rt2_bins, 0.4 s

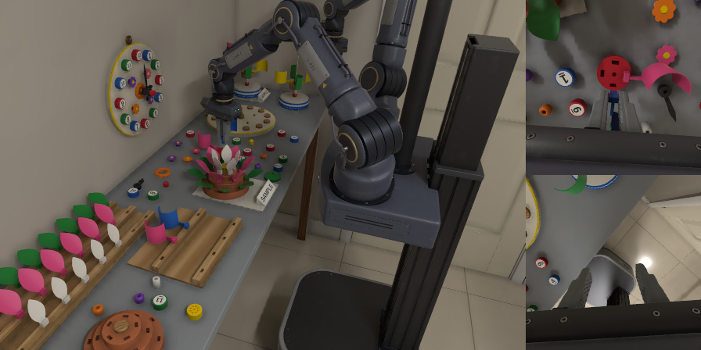R 262 -461 202, 0 0 -100, -71 -70 0, 57. L 521 -67 68, 0 0 -100, 95 -30 0, 13. Base. Camera 52 1056 680, 24 -81 -53, -95 -31 4

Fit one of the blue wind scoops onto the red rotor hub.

0 128 128 128 128 128 128 123 128 128 123 128 128 128 254 128 128 128
